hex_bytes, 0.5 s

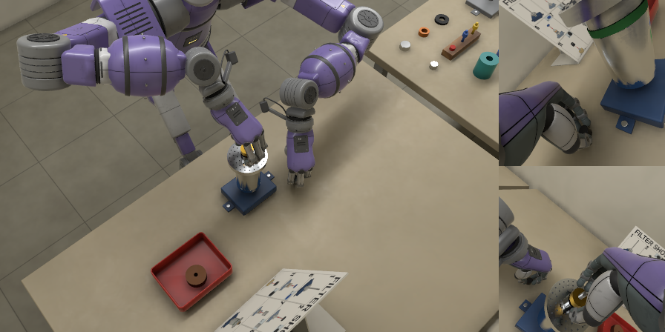R -24 945 652, 0 100 0, 73 0 -69, 36, tips 14 21 124, 21 72 126, 4 72 125, -13 73 122. L 88 1117 683, 0 100 0, -8 0 100, 11, tips 15 -33 124, 24 -59 125, 6 -59 125, -10 -42 59. Base. Camera 1142, -2 84 54, 100 2 0

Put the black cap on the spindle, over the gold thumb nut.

75C7B75938098B480FA0F8008008008008008008008008008008008008DB7DD344800800800FFF800800800800800800800800800800800800800800800
